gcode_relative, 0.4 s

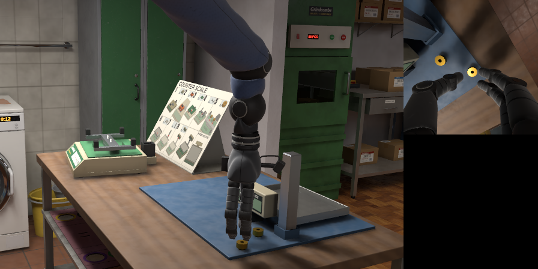R 698 -609 60, 0 0 -100, -71 -70 0, 32, tips 0 -28 176, 15 26 178, -15 26 178. Base. Camera 44 -1461 493, 53 82 -21, 85 -53 3

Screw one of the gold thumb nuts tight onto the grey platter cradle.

G91 G1 X1.6 Y-1.4 Z-8.3 A-0.1 B-0.3 C0.3 S32.0
